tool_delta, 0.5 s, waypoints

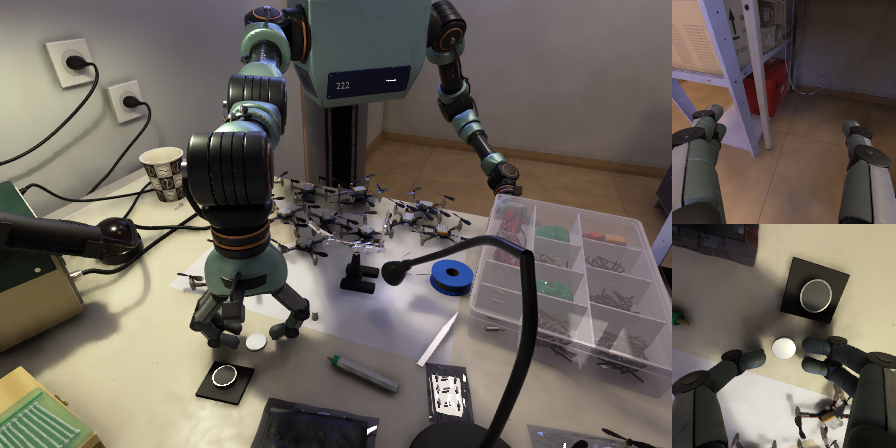R -105 385 324, -3 100 -3, -100 -3 -8, 35, tips 0 -27 129, 12 25 131, -12 25 131. L 476 590 818, -12 33 -94, -99 3 14, 126, tips 0 75 145, 12 -74 147, -12 -74 147. Camera 1134, 0 55 84, 100 1 0

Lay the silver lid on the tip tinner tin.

R500499510500500500501t500500500i500500500m500499500 L500500500500500500500
